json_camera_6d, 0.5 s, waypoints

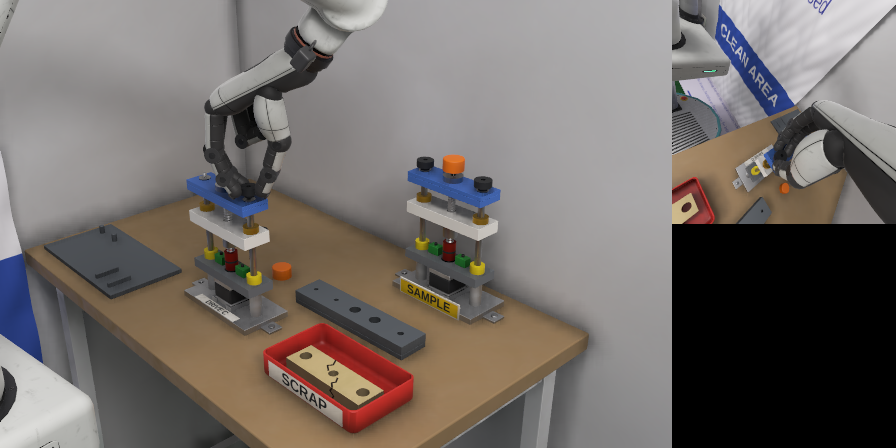R -118 -56 1142, 0 91 42, -94 -14 31, 14, tips 20 49 176, 34 84 177, 9 85 177, -15 61 79, -31 59 72. Base. Camera 651, -1 -91 -42
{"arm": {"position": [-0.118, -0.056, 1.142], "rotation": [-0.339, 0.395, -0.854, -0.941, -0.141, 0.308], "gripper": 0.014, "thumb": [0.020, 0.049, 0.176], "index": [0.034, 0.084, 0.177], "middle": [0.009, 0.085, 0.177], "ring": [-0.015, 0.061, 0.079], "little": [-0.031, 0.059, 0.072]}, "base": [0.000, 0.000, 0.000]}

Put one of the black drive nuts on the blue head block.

{"arm": {"position": [-0.118, -0.060, 1.138], "rotation": [-0.753, 0.280, -0.595, -0.658, -0.312, 0.686], "gripper": 0.000, "thumb": [0.022, 0.069, 0.169], "index": [0.032, 0.073, 0.173], "middle": [0.008, 0.074, 0.173], "ring": [-0.015, 0.062, 0.079], "little": [-0.031, 0.059, 0.072]}, "base": [0.000, 0.000, 0.000]}
